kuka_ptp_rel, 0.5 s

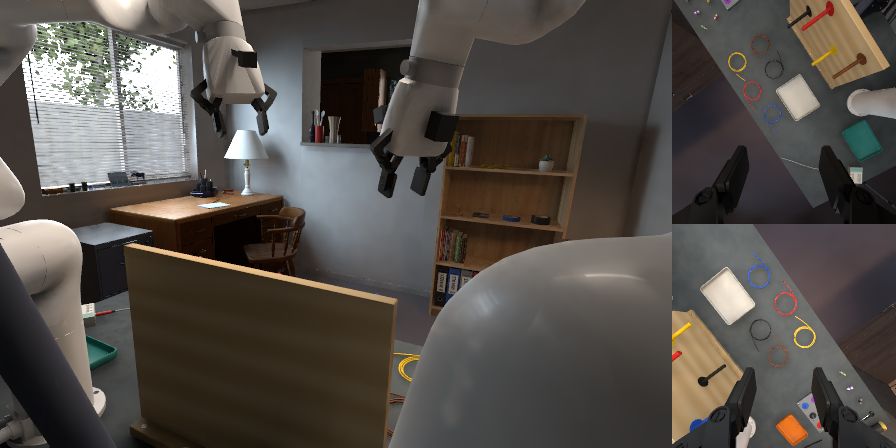R joints 46 -19 -12 116 3 68 -27, 420 -72 1239, 14 24 -96, 87 -49 1, 59. L joints 60 -33 -36 103 -2 99 -89, 375 241 1321, -6 -30 -95, -90 44 -8, 72. Camera -127 -282 1299, 83 51 -23, 53 -85 3

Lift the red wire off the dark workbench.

R: PTP_REL {A1 4.74, A2 10.21, A3 -4.23, A4 9.59, A5 10.72, A6 -26.20, A7 -20.59}
R: GRIP(40.4)
L: PTP_REL {A1 1.86, A2 3.96, A3 -14.40, A4 0.61, A5 12.74, A6 -7.91, A7 -0.82}
L: GRIP(44.5)
